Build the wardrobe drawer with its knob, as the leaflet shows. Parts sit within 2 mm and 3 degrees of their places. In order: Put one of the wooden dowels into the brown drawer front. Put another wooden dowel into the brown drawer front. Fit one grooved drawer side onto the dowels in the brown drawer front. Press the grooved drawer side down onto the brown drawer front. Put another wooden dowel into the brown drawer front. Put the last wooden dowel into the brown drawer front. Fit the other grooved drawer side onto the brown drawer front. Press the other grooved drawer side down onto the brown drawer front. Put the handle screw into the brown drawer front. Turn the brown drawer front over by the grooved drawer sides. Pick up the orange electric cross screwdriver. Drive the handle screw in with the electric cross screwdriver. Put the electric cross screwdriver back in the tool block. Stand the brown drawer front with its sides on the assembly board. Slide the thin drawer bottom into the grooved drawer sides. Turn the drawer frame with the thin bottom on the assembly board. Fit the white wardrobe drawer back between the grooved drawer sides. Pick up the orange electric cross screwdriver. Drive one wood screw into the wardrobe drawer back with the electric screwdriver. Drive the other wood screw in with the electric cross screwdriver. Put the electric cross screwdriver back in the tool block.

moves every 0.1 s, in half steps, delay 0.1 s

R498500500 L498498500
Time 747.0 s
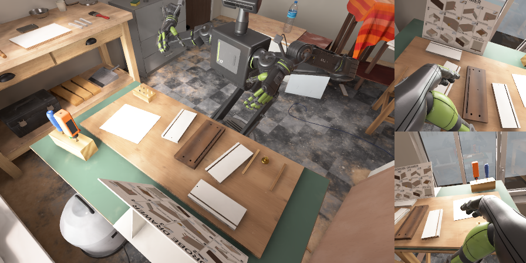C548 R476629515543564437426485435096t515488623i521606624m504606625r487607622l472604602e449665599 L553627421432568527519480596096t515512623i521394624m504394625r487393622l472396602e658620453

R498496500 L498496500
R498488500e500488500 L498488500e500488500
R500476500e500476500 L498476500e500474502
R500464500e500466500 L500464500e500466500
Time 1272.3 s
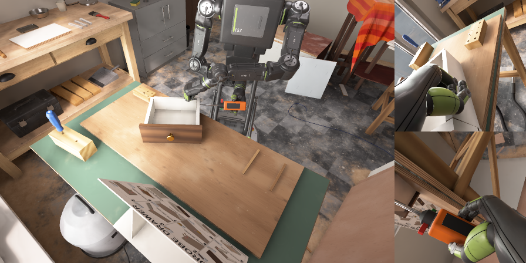C548 R551674457474453415502587451036t515521624i523572625m505572625r490543556l478542551e505673551 L495673462483599499599517499000t535435602i521458564m505460564r490463559l478462554e602625464

hold
Rt507544481m500478491
hold
L506532500
L506528500
L506520500502500494500
R496498498 L504512500
L502502500502500496500
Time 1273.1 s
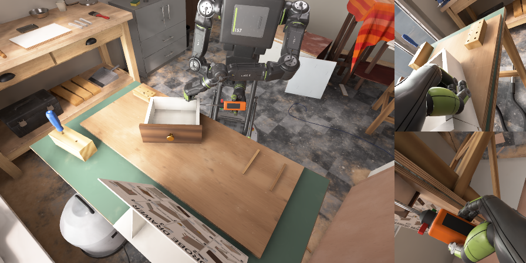C548 R551674456474453416502587451036t514521624i523572625m505572625r490543556l478542551e506674551 L495673462483599499599517499000t535435602i521458564m505460565r490463559l478462554e602625464

L502494500500500498500
L498482502500500500500
L494472504500500502500
R500496502 L490464508m500500499
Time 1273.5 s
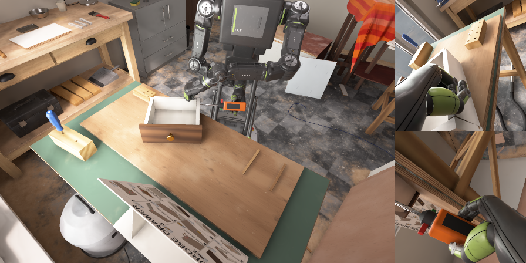C548 R550674456474453416502587451036t514521624i523572625m505572625r490543556l478542551e506674551 L495672462484599500599516499000t535435602i521458564m505460565r490463559l478462554e602624463

L484460508e484474496
L472460512e472460496
L462462512e462460502
L452468513e452466509
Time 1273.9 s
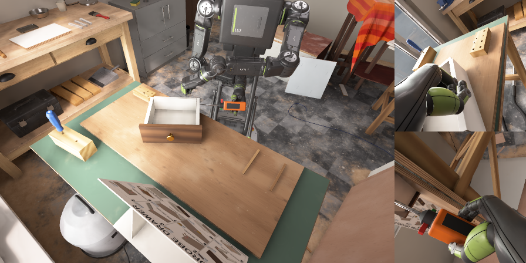C548 R551674456474453416502587451036t514521624i523572625m505572625r490543556l478542551e506674551 L491664463483599499599517498000t535435602i521458564m505460564r490463559l478462554e599619462

L444474515
L442478517
R502496502 L446478517
L460484511
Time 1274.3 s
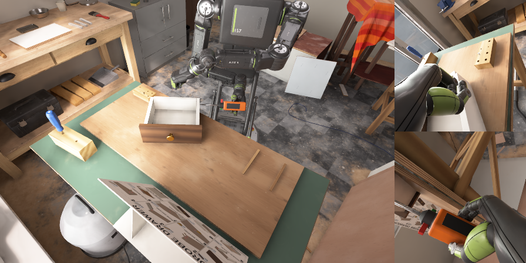C548 R550674456474453416502587451036t514521624i523572625m505572625r490543556l478542551e506674551 L479658466484599500599516498000t535435602i521458564m505460564r490463559l478462554e587613466

L474488508
hold
L500496502
hold
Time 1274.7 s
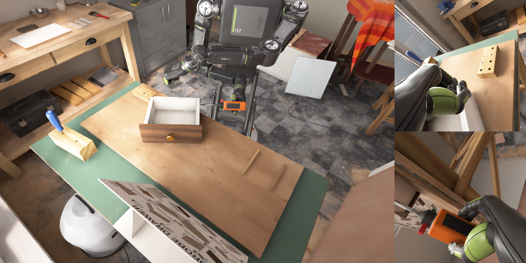C548 R551674456474453416502587451036t514521624i523572625m505572625r490543556l478542551e506674551 L473656468484599500599516498000t535435602i521458564m505460564r490463559l478462554e580612470

L502498502
hold
Lt505496499i500502512m500501505r500500501
Lt517486493i502482545m500496534r500503515l501503504
Lt523475484i506433552m499455561r498481551l497496532
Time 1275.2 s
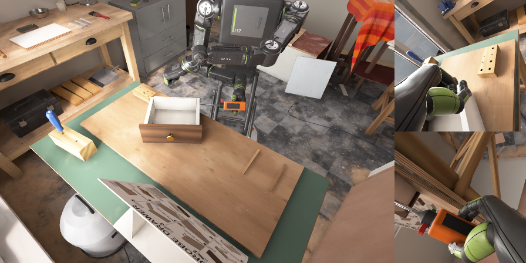C548 R551674456474453416502587451036t514521624i523572625m505572625r490543556l478542551e506674551 L473656468483599499599516499000t542431602i520460581m506462574r490464562l478463555e580612470

Lt516468476i507401521m499396539r492427557l488461550
Lt505473476i504421492m499392502r493393522l485419530
Lt498484485r495412488l485420499
Lt499494493i499490492m500487491r500469486l491460488
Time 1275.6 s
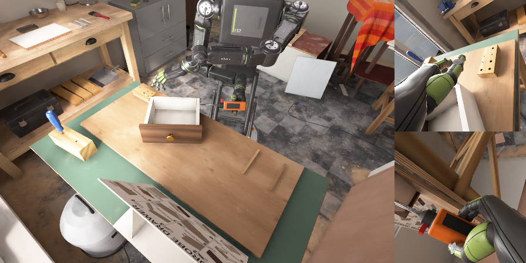C548 R551674456474453416502587451036t514521624i523572625m505572625r490543556l478542551e506674551 L473656468484599499599516498023t559400577i527365605m504357613r483378616l466407604e580612470

Rt506543481m501478491 Lt501503503i496506506m500507505r500497497l498491494
Lt499516511i491536523m499543520r501525514l500506505
Lt490530514i491569526m500586501r503566510l504536512
Lt477541508i496578513m502591465r506591476l513570494
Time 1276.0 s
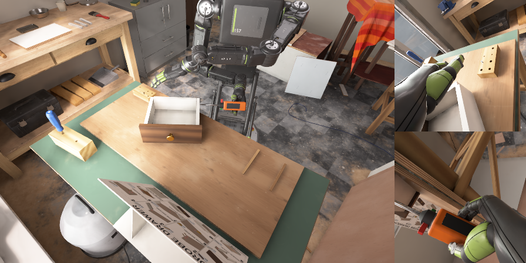C548 R551674456474453416502587451036t514521624i523572625m506572625r490543556l478542551e506674551 L473656468483599499599517499011t557406583i520382618m503379623r484377614l462388595e580612470

Lt468541496i499553501m503558449r506569452l514566467
Lt476529493m502518464r503529453l504538459
Lt486517494l505509472
Lt495505497i500504499m500501497r500500492
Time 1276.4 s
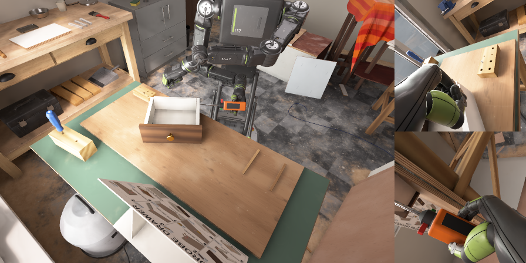C548 R551674456474453416502587451036t514521624i523572625m506572625r490543556l478542551e506674551 L473656468483599499599517499000t525450582i517447626m506456576r490460571l475461566e580612470

Lt497504499i500504499l502500496
L500500504496498504500i501504499m500500499
L498502506492496508500
L496506506484494514500i500501500
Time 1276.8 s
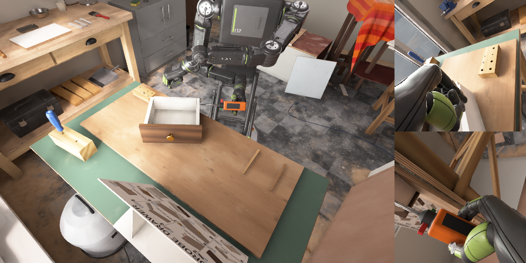C548 R551674456474453416502587451036t514521624i523572625m506572625r490543556l478542551e506674551 L472656468481598496598519499000t521456581i518452624m506456574r490460566l478461560e581612470

L494510508478492518500
L492512512476492520500
L492512514476492522500
L492514514476492522500
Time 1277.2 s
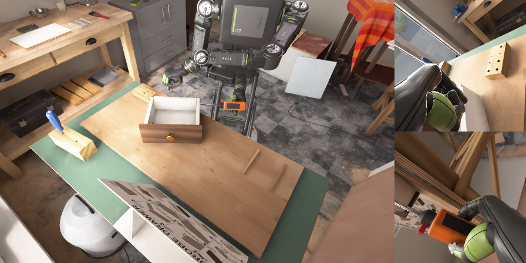C548 R551674456474453416502587451036t514521624i523572625m507572625r490543556l478542551e506674551 L470659469469593480595531501000t521456581i517452625m506456574r490460566l478461560e583615469

L490512512474492524500
L490512510474492524500e504564528
L490514508476492520500
L490518504480494516500
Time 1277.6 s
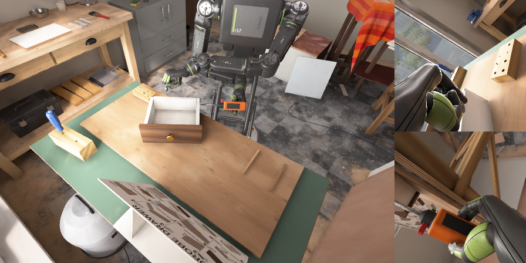C548 R551674456474453416502587451036t514521624i523572625m506572625r490543556l478542551e506674551 L467661471456581462588547499000t521456581i517452625m506456574r490460566l478461560e585628473

L494522496486494512500
L496526490
L496528488
L498526488
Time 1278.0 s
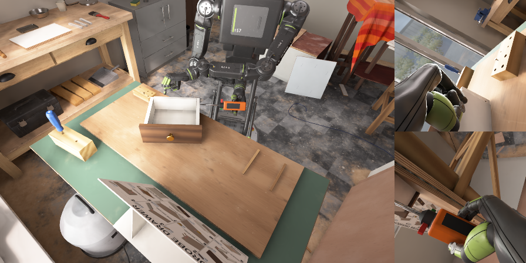C548 R551674456474453416502587451036t514521624i523572625m507572625r490543556l478542551e506674551 L465668469452575454585553498000t521456581i517452625m506456574r490460566l478461560e585638480

L498518488
L500510488
L500502490
L502500492
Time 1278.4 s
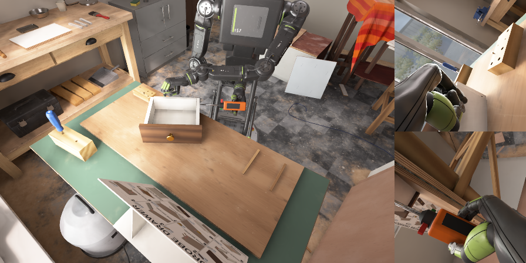C548 R551674456474453416502587451036t514521624i523572625m507572625r490543556l478542551e506674551 L464671466452575454585553498000t521456581i517452625m506456574r490460566l478461560e584639481

L502498494
Rt507543481 L502498496
L502496496
hold
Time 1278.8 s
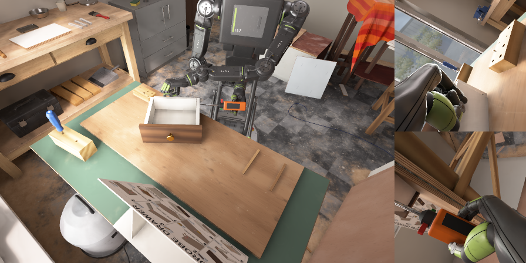C548 R551674456474453416502587451036t514521624i523572625m507572625r490543556l478542551e506674551 L464671465452575454585553498000t521456581i517452625m506456574r490460566l478461560e584639481

L502498498
hold
hold
Li500499500
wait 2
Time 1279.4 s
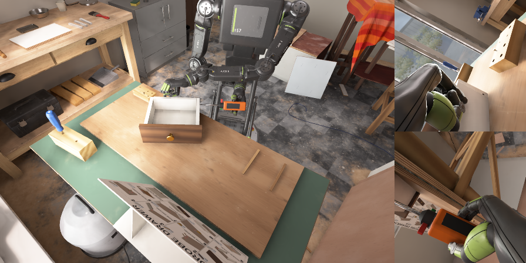C548 R551674456474453416502587451036t515521624i523572625m507572625r490543556l478542551e506674551 L464671464452575454585553498000t521456581i517453624m506456574r490460566l478461560e584639481

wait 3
L500498500
L500498498i499497501
L502496496
Li499496501
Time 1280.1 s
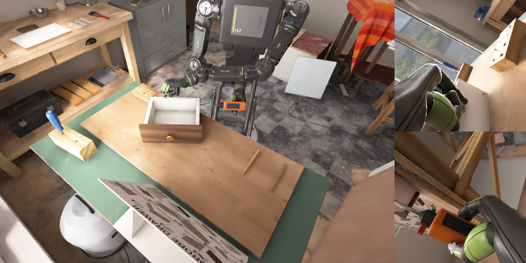C548 R551674456474453416502587451036t515521624i523572625m507572625r490543556l478542551e506674551 L464671464452575454585553498000t521456581i517454624m506456574r490460566l478461560e584639481

L502498498i499496501
hold
Li499495501
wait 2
L502496504i499494502
L502494508
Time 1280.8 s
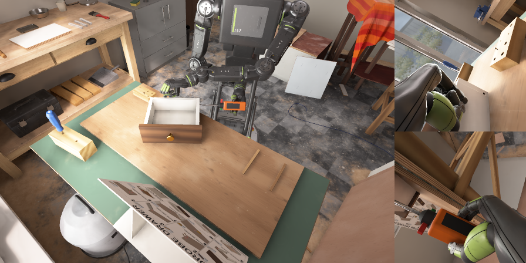C548 R551674456474453416502587451036t515521624i523572625m507572625r490543556l478542551e506674551 L464671463452575454585553498000t521456580i517453624m506456574r490460566l478461560e584638481

L502490512i500498501
L502482516i500503499
L504468516
L504460514502502498500i500502499e500474480
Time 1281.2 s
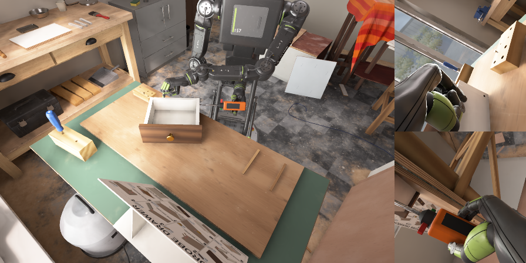C548 R551674456474453416502587451036t515521624i523572625m507572625r490543556l478542551e506674551 L464669465452575454585553498000t521456581i517450625m506456574r490460566l478461560e584638481

L508462508506504494500e500460470
L512470502512504490500e502450466
L516478494518506486500i500502500
L520482488522510482500
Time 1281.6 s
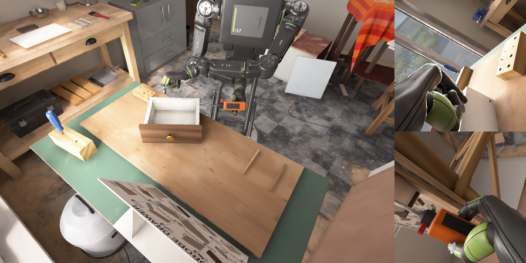C548 R551674456474453416502587451036t515521624i523572625m507572625r490543556l478542551e506674551 L466662467455579459587549499000t521456581i517452624m506456574r490460566l478461560e585631475

L522486486524510482500e504438468
L522486486524508482500i500499500e504446476
L522486488524510480500e500456484
L520484488524510480500e498456488
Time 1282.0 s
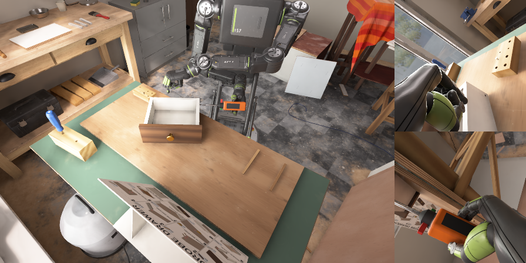C548 R551674456474453416502587451036t515521624i523572625m507572625r490543556l478542551e506674551 L470660465464590476593537500000t521456581i517454624m506456574r490460566l478461560e586617468

L518486490524508482500
L518488490522508484500
L514488494516506488500
L510492498510504492500
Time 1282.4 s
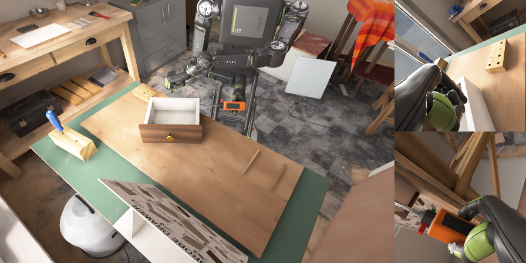C548 R551674456474453416502587451036t515521624i523572625m507572625r490543556l478542551e506674551 L475658462476597494597524499000t521456581i517452624m506456574r490460566l478461560e586610466

L506496500506502496500
hold
Rt506544481i498479495
hold
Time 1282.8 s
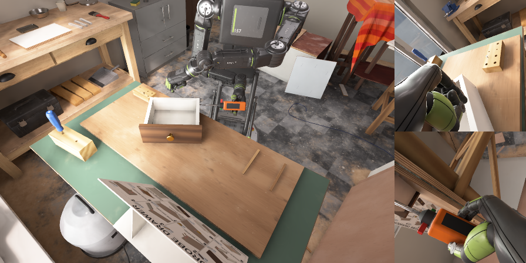C548 R551674456474453416502587451036t515521624i523572625m507572625r490543556l478542551e506674551 L476657462479598500598521498000t521456581i517452624m506456574r490460566l478461560e585610467

Li500502500
Lt507493503i499486504m500500505r500500501
Lt521478508i499453503m499489532r500501515l500501506
Lt530464506i502423487m497446551r497475547l496493528
Lt528457496i509426474m498403529r494423547l487458543
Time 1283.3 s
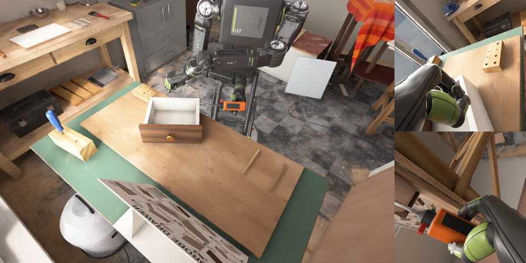C548 R551674456474453416502587451036t515522624i524572626m507572625r490543556l478542551e506674551 L476657462479598500598521498000t534443588i516422629m505453596r490462576l478462564e585610467

Lt516459483i509449469m500403494r493402518l479424523
Lt506474483i508478481m501442476r496424487l485429500
Lt495487489i503496496m501488492r499468482l495465490
Lt497500501i501521515m500510507r500491492l500491494
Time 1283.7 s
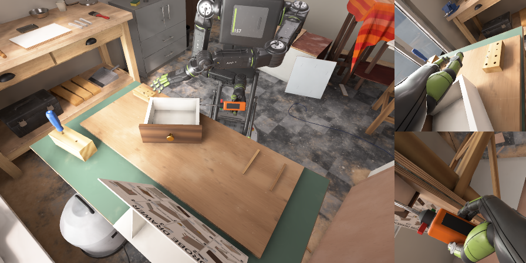C548 R551674456474453416502587451036t515522624i524572626m507572625r490543556l478542551e506674551 L476657462479598500598521498029t559398574i526358599m504349606r483364606l459387595e585610467

Lt500511512i497571517m500556521r501521513l501506504
Lt497524521i495594482m500597494r504577512l508542511
Lt484532523i495572449m501592453r507600474l517574488
Lt479524517i498529449m504551439r506573441l517566459
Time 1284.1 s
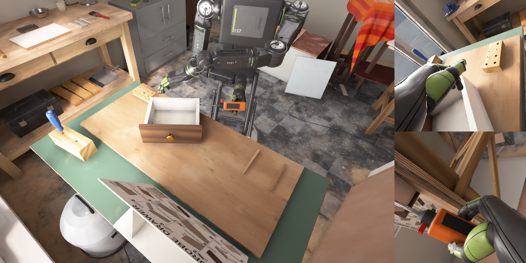C548 R551674456474453416502587451036t515522624i524572626m507572625r490543556l478542551e506674551 L476657462479598500598521498000t555412590i522446603m501432619r485413621l463413604e585610467

Lt483518511m502512463r503526446l514531452
Lt493504502m499501490l505505474
Lt498503500m499499495l501500494
Lt499502499r500500498l500500498
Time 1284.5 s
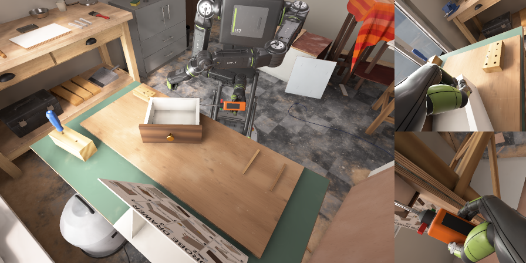C548 R551674456474453416502587451036t515522624i524572626m507572625r490543556l478542551e506674551 L476657462479598500598521498000t536432602i521458564m506461568r490462560l478463558e585610467

L502500502m500499497l500500498
L502502504t500502500
L502506504t499500500l500500498
R500498502 L502510502
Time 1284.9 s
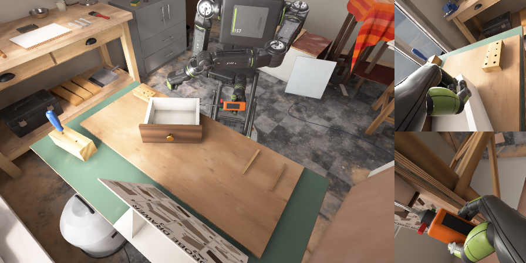C548 R551674456474453416502587451036t515522624i524572626m507572625r490543556l478542551e506674551 L476658462479598500598521498000t535435602i521458564m505460564r490463559l478463556e585610467

R500498502500498500500 L502514500l500499499
L502514502500502500500
R500496502 L502514502
R500498502498498502500 L502514502
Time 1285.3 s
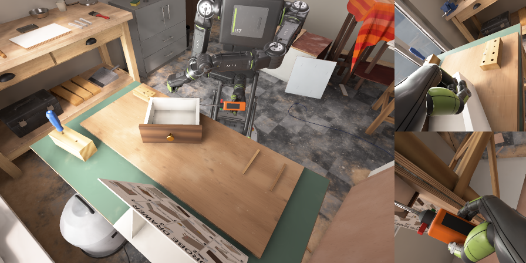C548 R551674456474453415502587451036t515522624i524572626m507572625r490543556l478542551e505674551 L476661462479598500598521498000t535435602i521458564m505460564r490463559l478463554e585612467

R500498502 L502514502
L500512502
R500496502500498500500 L500514502
L502514502
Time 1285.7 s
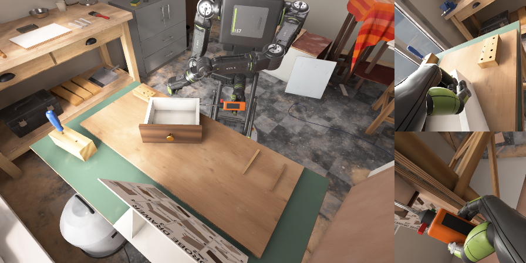C548 R551674457475453415502587451036t515522624i524572626m507572625r490543556l478542551e505674551 L476665462479598500598521497000t535435602i521458564m505460564r490463559l478463554e584615468

R500498502 L502514502
R500498502 L502512502
L502512502
R500498502 L502510502e498500502
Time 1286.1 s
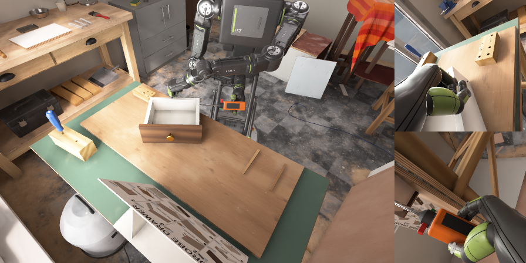C548 R551675457476453415503587451036t515522624i524572626m507572625r490543556l478542551e505674552 L476668462479598500598521497000t535435602i521458564m505460564r490463559l478463554e584617469

L502508502
R498498504500498502500 L502504502
L502504502
R500496502 L502502502
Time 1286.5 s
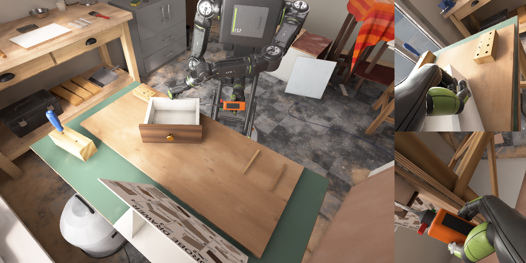C548 R550675457477453415502587451036t515522624i524572626m507572625r490543556l478542551e504673552 L476670462479598500598521497000t535435602i521458564m505460564r490463559l478463554e584617469

L502502502
L502504500
R500498502498498500500 L502504500
L502502502
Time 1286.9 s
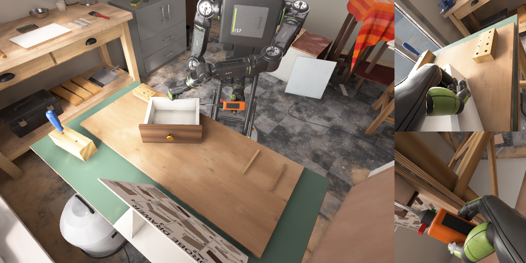C548 R550675458477453415502587451036t515522624i524572626m507572625r490543556l478542551e504673552 L476672462479598500598521497000t535435602i521458564m505460564r490463559l478463554e584618470

L502502502
L502504502
hold
L502500502
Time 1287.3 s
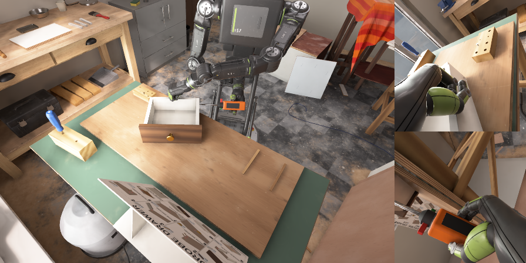C548 R550675458477453415503587451036t515522624i524572626m507572625r490543556l478542551e503673552 L476673462479598500598521497000t535435602i521458564m505460564r490463559l478463554e584619470

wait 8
L502500502m500501500
L502504502
L504508502
L506514500
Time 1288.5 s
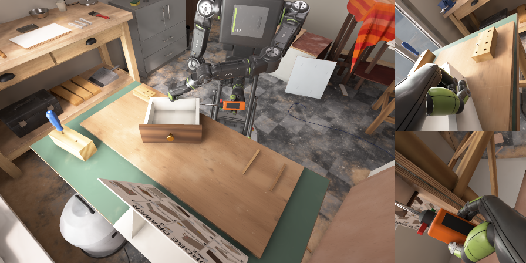C548 R550675458477453415503587451036t515522624i524572626m507572625r490543556l478542551e504673552 L476673462479598500598521497000t535435602i521458564m505460564r490463559l478463554e584619470

L508520500
L510526500500500496500m500500499
L512532500
L512536500
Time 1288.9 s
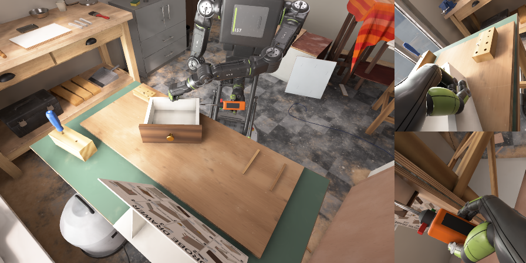C548 R550675458477452415503587451036t515522624i524572626m507572625r490543556l478542551e503673552 L476673462477597499597523497000t535435602i521458564m505460565r490463559l478463554e584620470

L512538500m500500498
L512540502
hold
hold
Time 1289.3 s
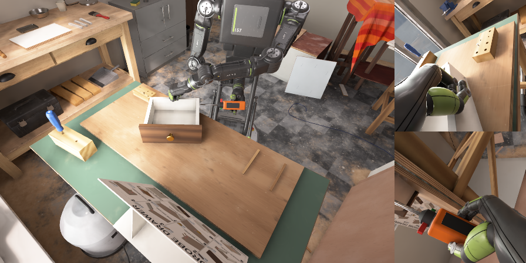C548 R550675458477452415502587451036t515522624i524573626m507572625r490543556l478542551e503673552 L476673462476597499597524497000t535435602i521458564m506459565r490463559l478463554e585620470

Lm500501497
Lm500502497
L512540500
hold
Lm500502496
hold
L512540500
Rt507543481i498479494m498477490 L512540498
Lm500502496
L514540498
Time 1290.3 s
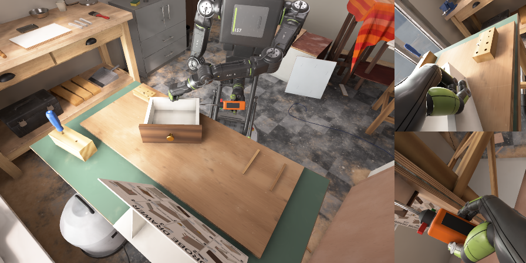C548 R550675458477452415502587451036t515522624i524572626m505572625r490543556l478542551e503673552 L476673461476597498597524497000t535435602i521458564m506460565r490463559l478463554e585620470

R500498498
Rm500478491 L514540498
Lm499501495
hold
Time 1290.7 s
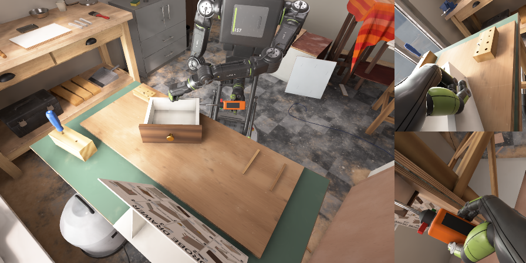C548 R550675458477452415502587451036t515522624i524572626m505572625r490543556l478542551e504673552 L476673461476597499597523497000t535435602i521458564m506460565r490463559l478463554e585620470

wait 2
R498498498
hold
R494498496 L516540500m500502495
R492498496500500500500 L518540500
R490496496500502500500 L518540500
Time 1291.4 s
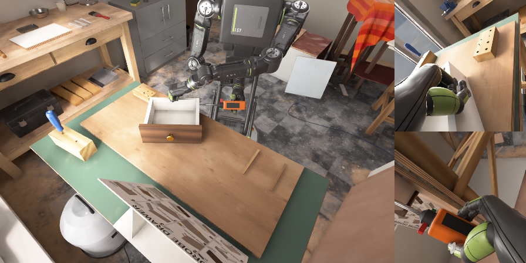C548 R550675458477452415503587451036t515522624i524572626m505572625r490543556l478542551e503673552 L476673461477597499597523497000t535435602i521458564m505459564r490463559l478463554e585620470

R488498496 L518540498
R488498496498502500500 L516540498m501502496
R486498496 L514540498m501502497
hold
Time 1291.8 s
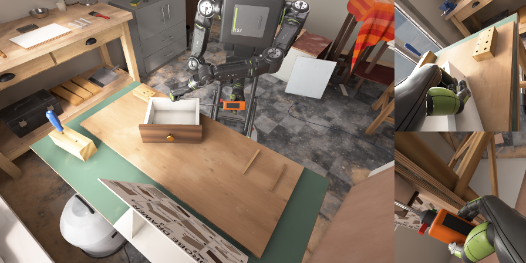C548 R550674458477453415502587451036t514522624i523572626m505572625r490543556l478542551e503673552 L478673461476597499597523497000t535435602i521458564m505460563r490463559l478463554e586620470

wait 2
L510540498
Lm499500498
hold
Lm499500499
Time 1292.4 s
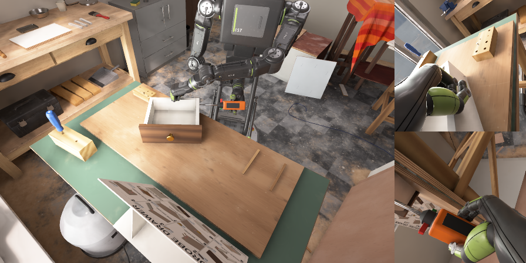C548 R550674458477452415502587451036t514522624i523572626m504572625r490543556l478542551e503673552 L478673461476597499597523497000t535435602i521458564m505461562r490463559l478463554e586620469

L510540498m500500499
hold
L510540498m500500499
R484498496 Lm500499500
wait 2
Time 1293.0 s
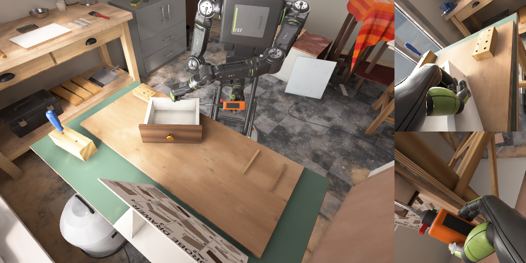C548 R550674457477453415503587451036t514522624i523572626m504572625r490543556l478542551e503673552 L478673461476597499597524497000t535435602i521458564m505459563r490463559l478463554e586620469

hold
Lm500501499
L508540498
hold
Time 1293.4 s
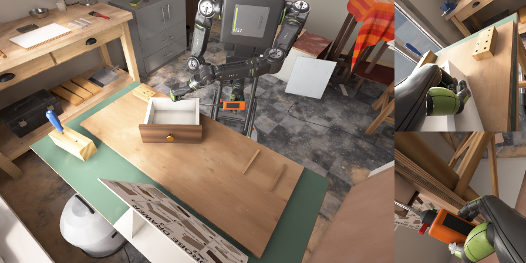C548 R550674457477453415503587451036t514522624i523572626m504572625r490543556l478542551e503673552 L478673461476597499597524497000t535435602i521458564m505459564r490463559l478463554e586621469

Lm500501499
hold
hold
Lm500501499
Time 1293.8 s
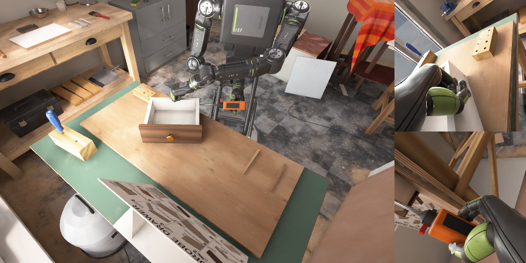C548 R550674457477453415503587451036t514522624i523572626m504572625r490543556l478542551e503673552 L479673461476597499597524497000t535435602i521458564m505460564r490463559l478463554e586621469

R484498496
hold
hold
L510540498
